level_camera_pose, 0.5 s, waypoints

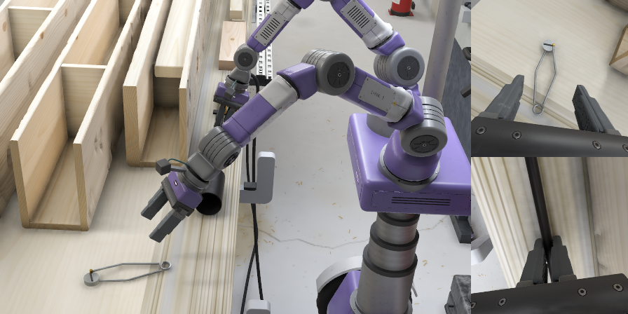R -8 1061 1860, -31 94 -16, -95 -30 6, 12. L -144 963 1257, -62 76 -20, -32 -1 95, 72. Camera 1085, 2 53 85, 100 -3 0
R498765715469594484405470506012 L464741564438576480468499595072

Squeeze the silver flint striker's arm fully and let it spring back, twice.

R498765715469594484405470506036
